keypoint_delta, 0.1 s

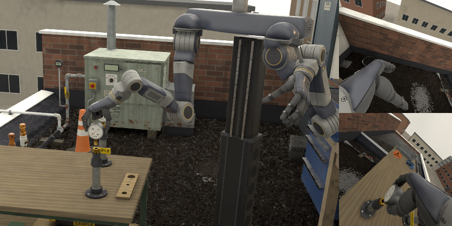R -256 524 1508, -10 100 -1, -99 -9 7, 57, tips 15 10 124, 23 82 125, 7 82 125, -10 43 56, -22 42 51. L 333 314 1176, -75 66 -8, -27 -20 94, 96, tips 15 12 123, 21 -106 124, 4 -106 125, -13 -107 122, -28 -104 102. Base. Camera 803, 2 28 96, 100 -5 0

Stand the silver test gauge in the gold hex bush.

R501511501484499500514502498t501521497i499490499m500487497r500500500l500500500 L500500500 B500500500
